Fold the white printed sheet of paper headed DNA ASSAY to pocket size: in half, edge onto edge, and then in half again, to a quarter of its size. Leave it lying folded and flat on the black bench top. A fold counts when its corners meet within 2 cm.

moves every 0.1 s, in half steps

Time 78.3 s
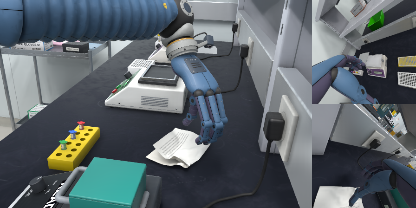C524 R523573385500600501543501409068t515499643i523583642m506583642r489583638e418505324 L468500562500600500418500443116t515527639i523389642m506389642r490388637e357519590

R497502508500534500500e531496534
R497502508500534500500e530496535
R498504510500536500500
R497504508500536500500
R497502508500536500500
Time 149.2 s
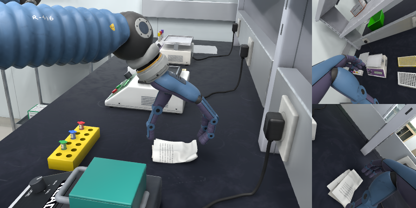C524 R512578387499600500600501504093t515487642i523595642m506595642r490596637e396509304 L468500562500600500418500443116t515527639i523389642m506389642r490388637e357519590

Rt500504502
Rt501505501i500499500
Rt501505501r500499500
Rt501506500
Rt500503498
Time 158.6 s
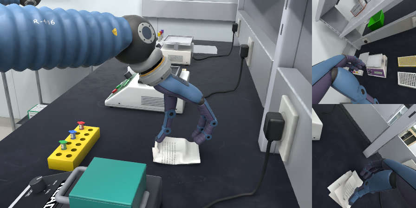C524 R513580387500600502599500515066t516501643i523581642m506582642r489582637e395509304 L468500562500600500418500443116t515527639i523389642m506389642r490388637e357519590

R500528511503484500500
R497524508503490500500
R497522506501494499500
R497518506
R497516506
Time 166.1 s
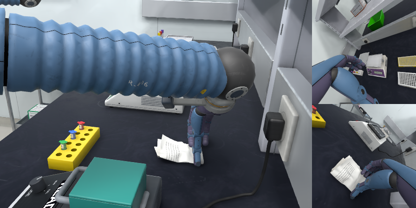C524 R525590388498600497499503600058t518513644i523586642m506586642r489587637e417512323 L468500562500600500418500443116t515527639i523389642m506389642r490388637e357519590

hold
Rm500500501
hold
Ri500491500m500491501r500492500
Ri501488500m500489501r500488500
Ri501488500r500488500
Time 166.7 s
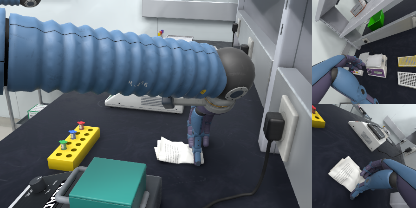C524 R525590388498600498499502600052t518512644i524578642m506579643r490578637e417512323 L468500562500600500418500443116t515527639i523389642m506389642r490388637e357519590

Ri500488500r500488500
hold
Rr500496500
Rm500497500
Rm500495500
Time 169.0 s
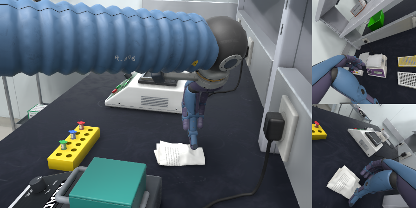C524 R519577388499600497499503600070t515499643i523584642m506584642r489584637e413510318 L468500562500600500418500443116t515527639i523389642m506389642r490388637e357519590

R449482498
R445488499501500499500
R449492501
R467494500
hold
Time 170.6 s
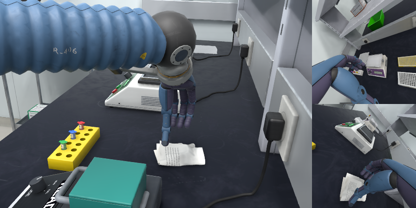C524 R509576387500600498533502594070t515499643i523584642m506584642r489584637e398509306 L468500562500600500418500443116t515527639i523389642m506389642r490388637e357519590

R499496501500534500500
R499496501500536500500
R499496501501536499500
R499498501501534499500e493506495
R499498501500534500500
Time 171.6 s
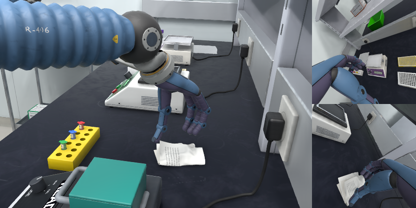C524 R510577387499600499585501552070t515499643i523584642m506584642r489584637e393508302 L468500562500600500418500443116t515527639i523389642m506389642r490388637e357520590

R499498501500536500500
R499498501500536500500
R498496504501534499500
R499496501500534500500
R499496501499532499500
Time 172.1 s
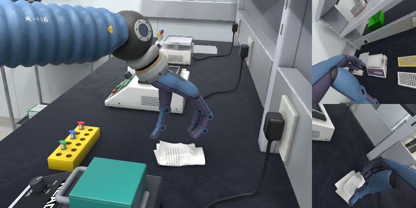C524 R511577388499600500598501522070t515499643i523584642m506584642r489584637e394508303 L468500562500600500418500443116t515527639i523389642m506389642r490388637e357520590

R497496503499520499500
R497496500500508500500
hold
hold
Rt501510501i500495500m500494500r500495500
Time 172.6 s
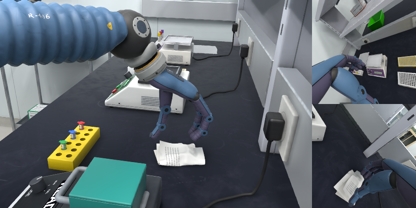C524 R511577388499600500599501512070t515499643i523584642m506584642r489584637e395508303 L468500562500600500418500443116t515527639i523389642m506389642r490388637e357520590

Rt503519502
hold
Rm500499500
hold
Rt500501500
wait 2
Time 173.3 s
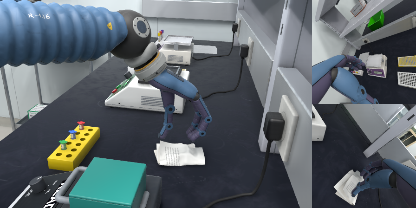C524 R511577388499600500599501512046t518518645i523579642m506578642r490580637e395508303 L468500562500600500418500443116t515527639i523389642m506389642r490388637e357520590

hold
R497514500
R499532501
R499538501501498501500
R499532501
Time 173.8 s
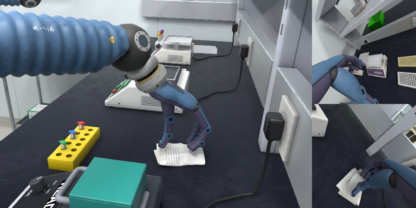C524 R511584388499600501599501513046t518518645i523579642m506578642r490580637e395509304 L468500562500600500418500443116t515527639i523389642m506389642r490388637e357520590

R497526500
R496520501
R496516501
R499512501
R499506501
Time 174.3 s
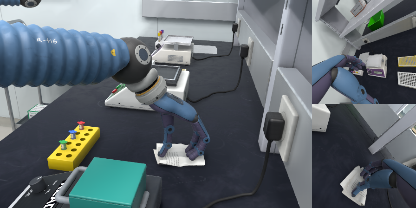C524 R511589388499600501599501513046t517518645i523579642m506578642r489579637e396509304 L468500562500600500418500443116t515527639i523389642m506389642r490388637e357520590

hold
hold
Ri500492500m500491500r500492500
Ri500488500m500489500r500489500
Ri500489500m500489500r500489500
hold
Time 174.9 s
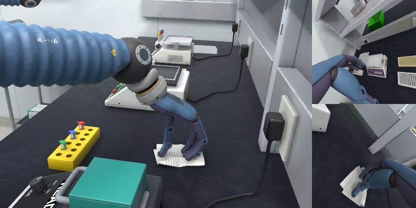C524 R511589388499600501599501513037t517517644i523568642m506569642r489569637e396509305 L468500562500600500418500443116t515527639i523389642m506389642r490388637e357520590

hold
hold
hold
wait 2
Ri500511500m500510500r500512500
hold
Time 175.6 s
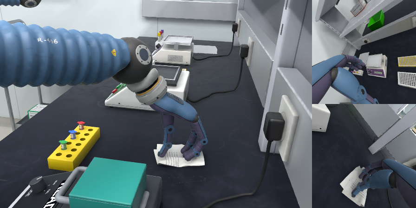C524 R511589388498600501599501513039t517518645i523571642m506572642r489574638e396509305 L468500562500600500418500443116t515527639i523389642m506389642r490388637e357520590

Ri500510500
Rm500504500
hold
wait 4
R499504501497500503500
R499506501497500506500
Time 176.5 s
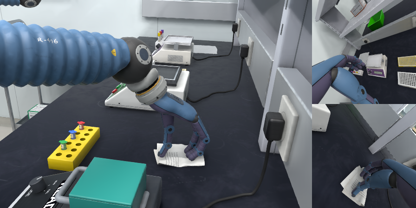C524 R511589388498600500599502513044t517518645i523577642m506577642r489579637e397509305 L468500562500600500418500443116t515527639i523389642m506389642r490388637e357520590

hold
hold
R497504500499500501500i500491500m500492500r500491500
Ri501489501m500490501r500489500
Ri500489500m500489500r500489500
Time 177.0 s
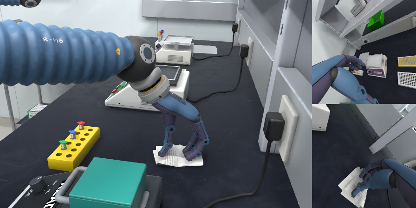C524 R511589388496600499599504513038t518517644i523569642m506570642r489569637e398510306 L468500562500600500418500443116t515527639i523389642m506389642r490388637e357520590

Ri500493500m500492500r500494500
hold
hold
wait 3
Ri500494500m500494500r500495500
hold
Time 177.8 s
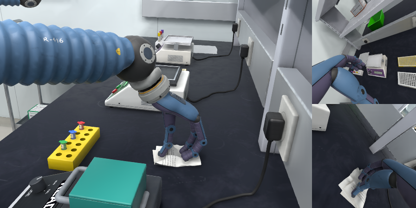C524 R511589388496600499599504513032t517517644i523563642m506564643r489562637e398510306 L468500562500600500418500443116t515527639i523389642m506389642r490388637e357520590

hold
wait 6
R494500500t497499500i500507500m500506500r500508500
R494496500t496495499i500512499m500511499r500511500
R496490498t496491499i500517499m500515499r500513500
R497482500t498486498i499518499m500516499r500511500
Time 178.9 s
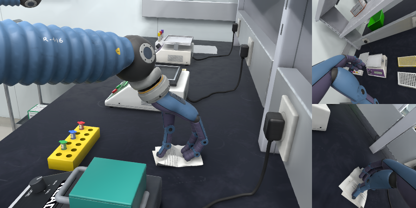C524 R511589388495600499599505513045t514513644i523572641m506573642r489571637e398510305 L469500562500600500418500443116t515527639i523389642m506389642r490388637e357520590

R497472500t500490499i500512500r500509500
R497466497t501495500i500502501m500502501r500505500
R499462496500500497500i500496501
R502458493502500496500t501500500m500497501
R503454489502500496500i500498500
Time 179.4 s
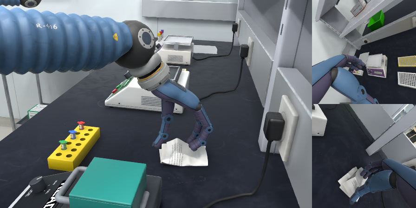C524 R511581387497600499599503513061t514503644i523580642m506580642r489580637e396509304 L468500562500600500418500443116t515527639i523389642m506389642r490388637e357520590

R502454487500500494500
R500468492
hold
hold
hold
hold
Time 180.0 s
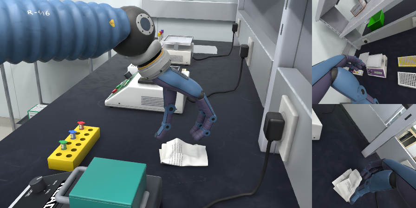C524 R512576385499600500599501513061t515503643i523579642m506579642r489580637e394508303 L468500562500600500418500443116t515527639i523389642m506389642r490388637e357520590

Rt501504501i500496500m500496500r500496500
hold
Rr500497500
Rt500501500
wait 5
R511502506497516500500
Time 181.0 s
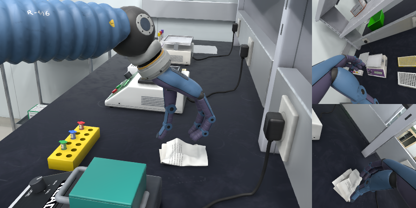C524 R512576385499600500599501513053t516507644i523575642m506575642r489576637e394508303 L468500562500600500418500443116t515527639i523389642m506389642r490388637e357520590

R525508512494530500500
R530512518494534500500
R529512517494534500500
R522512512494530500500
R514514509494522500500
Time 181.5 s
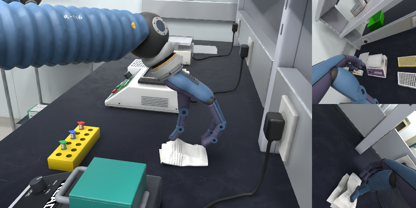C524 R520580388498600496599501484053t515507644i523575642m506575642r489576637e405511311 L469500562500600500418500443116t515527639i523389642m506389642r490388637e357520590

R505516506494514500500
R500518506
R497518503500502500500
R493518501
R493518501
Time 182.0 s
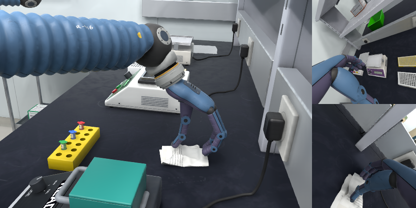C524 R520586389497600494597501478053t515507644i523575642m506575642r489576637e408513313 L468500562500600500418500443116t515527639i523389642m506389642r490388637e357520590

R494516503
R496514501
R496514501
R496508501
hold
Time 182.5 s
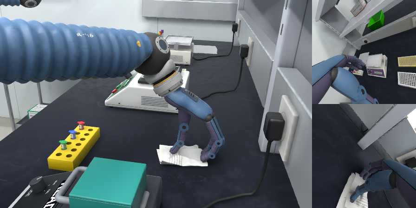C524 R520589389497600494598501478054t515507644i523575642m506575642r489576637e408513314 L468500562500600500418500443116t515527639i523389642m506389642r490388637e357520590

R497502500
hold
Rt499494499i500509500m500511500r500509500
Ri500511500r500511500
hold
Ri501508501
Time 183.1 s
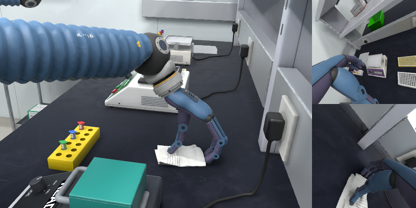C524 R520590389497600494598501478068t514502643i522583642m506586642r489586638e408513314 L468500562500600500418500443116t515527639i523389642m506389642r490388637e357520590

Ri501510501
Ri502511501
Ri502511500
Ri501506500
Ri500499500
Ri499494500
hold
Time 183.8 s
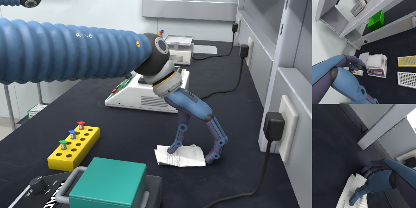C524 R520590389498600494598501478073t514500643i524591642m506586642r489587637e408513314 L468500562500600500418500443116t515527639i523389642m506389642r490388637e357520590

hold
hold
R496488501
R493478501501496501500
R493466501503490500500i500498500
R493462501506486500500i500499500
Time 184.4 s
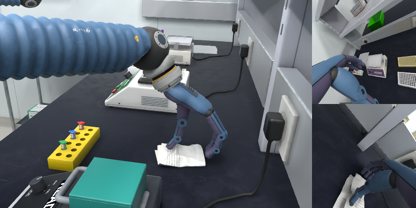C524 R520587389498600495598501481071t514501643i523587642m506586642r489587637e407512313 L469500562500600500418500443116t515527639i523389642m506389642r490388637e357520590

R490460501508480500500
R490462501510478502500
R493474501507484502500
R496488501503494500500
hold
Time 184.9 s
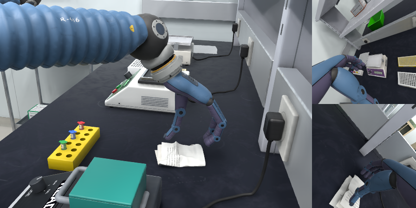C524 R518580390497600500600503495071t514501643i523587642m506586642r489587637e403510309 L468500562500600500418500443116t515527639i523389642m506389642r490388637e357520590

hold
Rt502508501i500492500m500492500r500491500
Rt502510502i501488501m500489501r500488500
Rt501508501i501488501m500489501r500488500
Ri500488500m500488500r500489500
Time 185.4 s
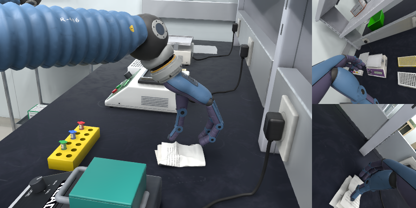C524 R518580390497600500600503495049t516510644i524574643m506574643r489574638e403510309 L468500562500600500418500443116t515527639i523389642m506389642r490388637e357520590

Ri499489499m500489499r500490500
Rm500492499
hold
hold
hold
R494494500500484500500
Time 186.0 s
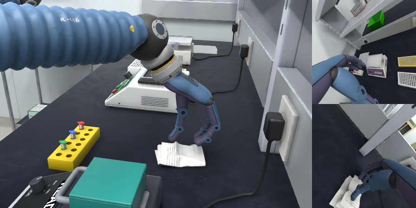C524 R518580390497600500600503495039t516510644i523565642m506565642r489565638e403510309 L468500562500600500418500443116t515527639i523389642m506389642r490388637e357520590

R492492500500470500500
R489490497500464500500
R489492497500462500500
R492492497501462499500
R490492498501464499500
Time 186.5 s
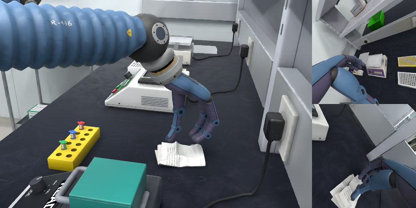C524 R516579389497600499596503527039t516510644i523565642m506565642r489565638e399509306 L468500562500600500418500443116t515527639i523389642m506389642r490388637e357520590

R490492498500464500500
R490492498500464500500
R490492498500464500500
R489492497500464500500
R487494498500462500500
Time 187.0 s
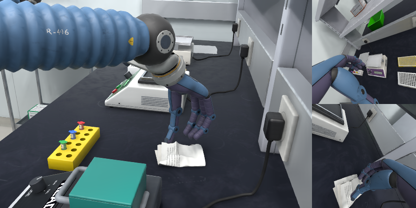C524 R514578388498600498582503557039t516510644i523565642m506565642r489565638e397508305 L468500562500600500418500443116t515527639i523389642m506389642r490388637e357520590

R487494498500462500500
R487496498499464499500
R486496499499464499500
R486496499500462500500
R486496499500462500500
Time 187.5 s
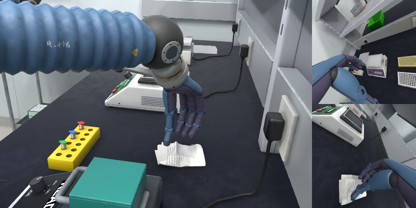C524 R512578388499600497560503580039t516510644i523565642m506565642r489565638e397508305 L468500562500600500418500443116t515527639i523389642m506389642r490388637e357520590

R486498497499464499500
R486498497500464497500
R486496497499462499500
R485496498499462499500
R486498499500464500500
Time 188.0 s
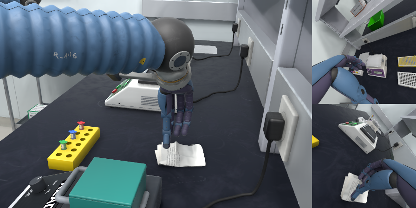C524 R509579387502600496529503596039t516510644i523565642m506565642r489565638e399509306 L468500562500600500418500443116t515527639i523389642m506389642r490388637e357520590

R487498498500464500500
R487496498499464499500
R486496499499466499500
R490496498500478500500
hold
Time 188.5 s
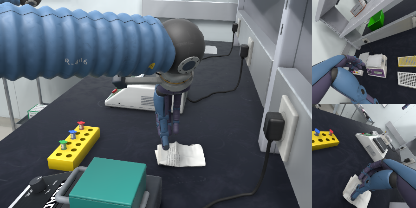C524 R506579386504600497496503600039t516510644i523565642m506565642r489565638e401510308 L468500562500600500418500443116t515527639i523389642m506389642r490388637e357520590

hold
R496496501
Rt500502500i500506500m500506500r500506500
hold
hold
hold
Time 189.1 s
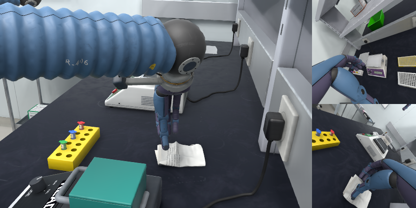C524 R506579386504600497496503600043t516512644i523570642m506570642r489571638e401510308 L468500562500600500418500443116t515527639i523389642m506389642r490388637e357520590

hold
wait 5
R497510500
R496526501
R497530503
R498526504
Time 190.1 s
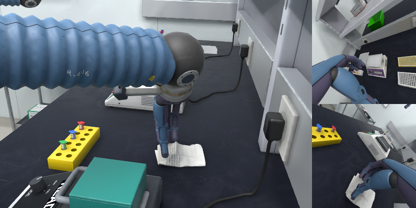C524 R506584387504600497496503600043t516512644i523570642m506571642r489571638e402510308 L468500562500600500418500443116t515527639i523389642m506389642r490388637e357520590

R497520503
R496516504
R497514506499500499500
R497514506
hold
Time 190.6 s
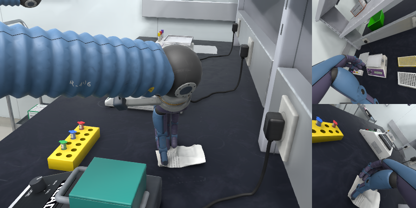C524 R506589387504600497496503600043t516512644i523570642m506570642r489571638e403511309 L468500562500600500418500443116t515527639i523389642m506389642r490388637e357520590

hold
hold
Ri500490500m500493500
hold
Ri501491501
Ri499490500
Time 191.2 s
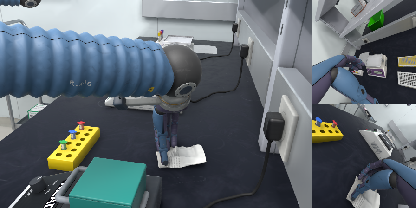C524 R506589388504600497496503600038t515511644i524563643m506564642r489571638e403511309 L468500562500600500418500443116t515527639i523389642m506389642r490388637e357520590

Ri499495499
Ri499499499
R497502500
Ri500501500
hold
hold
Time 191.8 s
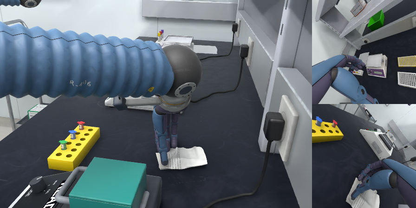C524 R506590388504600496496504600034t515512644i523559642m506563642r489571638e403511309 L468500562500600500418500443116t515527639i523389642m506389642r490388637e357520590

R499502499506500500500
R497502497510500502500
R497504497508500500500
hold
hold
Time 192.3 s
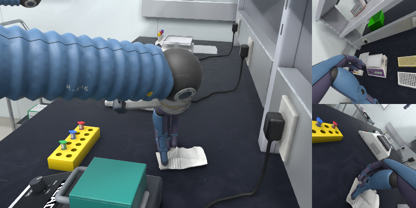C524 R506589387504600501496499600034t516512644i523559642m506563642r489571638e402511309 L468500562500600500418500443116t515527639i523389642m506389642r490388637e357520590

Ri500496500m500495500
hold
hold
hold
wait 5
R497508503492500500500
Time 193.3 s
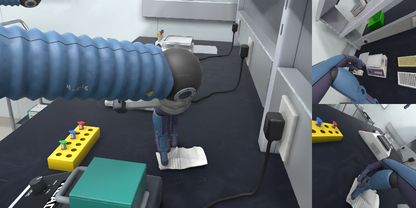C524 R506589387504600501496499600030t516512644i523556642m506558642r489571638e402511309 L468500562500600500418500443116t515527639i523389642m506389642r490388637e357520590

R497510506483500499500
R497508506487500501500
hold
hold
R497506497
